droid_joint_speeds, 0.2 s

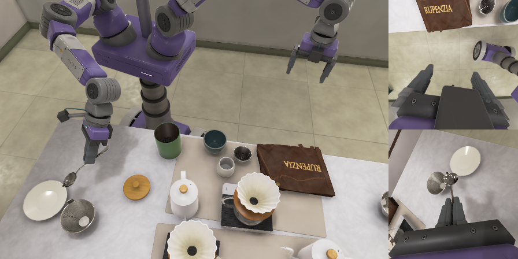R joints -18 77 43 61 -97 71 -66, 603 158 154, 57 -10 -81, -52 -81 -27, 7. L joints 70 16 -12 69 0 76 -81, 111 679 279, 0 0 -100, 0 -100 0, 94. Torso joints 301. Camera 841 607 855, -54 -23 -81, -40 92 0

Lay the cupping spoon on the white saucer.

[0.01, 0.26, -0.36, -0.38, -0.31, -0.03, -0.32, 0.95, 0.00, 0.00, 0.00, -0.02, 0.00, 0.01, 0.00, 0.00, -0.004]
